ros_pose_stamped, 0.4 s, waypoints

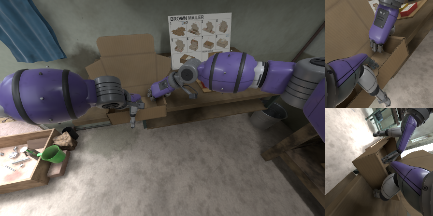R 611 -88 843, 52 -5 -85, -3 100 -8, 26, tips 16 32 123, 21 74 125, 4 71 125, -13 68 122. L 524 28 841, -5 2 -100, -94 33 6, 96, tips 15 9 124, 21 -102 126, 5 -104 126, -12 -103 122. Base. Camera 181 -15 1245, 66 -13 -74, -19 -98 0
right_pose: {position: {x: 0.6111, y: -0.0884, z: 0.8433}, orientation: {x: -0.023, y: 0.963, z: -0.033, w: 0.267}}
right_gripper: {position: 0.0257}
right_thumb: {thumb_x: 0.0161, thumb_y: 0.0317, thumb_z: 0.1227}
right_index: {index_x: 0.0208, index_y: 0.0740, index_z: 0.1252}
right_middle: {middle_x: 0.0038, middle_y: 0.0708, middle_z: 0.1252}
right_ring: {ring_x: -0.0125, ring_y: 0.0676, ring_z: 0.1217}
left_pose: {position: {x: 0.5241, y: 0.0279, z: 0.8406}, orientation: {x: 0.576, y: -0.817, z: -0.023, w: 0.016}}
left_gripper: {position: 0.0960}
left_thumb: {thumb_x: 0.0148, thumb_y: 0.0092, thumb_z: 0.1238}
left_index: {index_x: 0.0213, index_y: -0.1019, index_z: 0.1255}
left_middle: {middle_x: 0.0045, middle_y: -0.1044, middle_z: 0.1255}
left_ring: {ring_x: -0.0125, ring_y: -0.1030, ring_z: 0.1220}
base: {forward: 0.0000, left: 0.0000, turn_left: 0.000}

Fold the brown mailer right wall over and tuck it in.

right_pose: {position: {x: 0.6142, y: -0.0959, z: 0.8462}, orientation: {x: 0.001, y: 0.966, z: 0.046, w: 0.254}}
right_gripper: {position: 0.0075}
right_thumb: {thumb_x: 0.0161, thumb_y: 0.0407, thumb_z: 0.1207}
right_index: {index_x: 0.0211, index_y: 0.0625, index_z: 0.1235}
right_middle: {middle_x: 0.0038, middle_y: 0.0643, middle_z: 0.1238}
right_ring: {ring_x: -0.0125, ring_y: 0.0652, ring_z: 0.1212}
left_pose: {position: {x: 0.5222, y: 0.0304, z: 0.8291}, orientation: {x: 0.577, y: -0.815, z: -0.042, w: 0.031}}
left_gripper: {position: 0.0955}
left_thumb: {thumb_x: 0.0147, thumb_y: 0.0093, thumb_z: 0.1243}
left_index: {index_x: 0.0213, index_y: -0.1038, index_z: 0.1246}
left_middle: {middle_x: 0.0035, middle_y: -0.1067, middle_z: 0.1269}
left_ring: {ring_x: -0.0124, ring_y: -0.1036, ring_z: 0.1219}
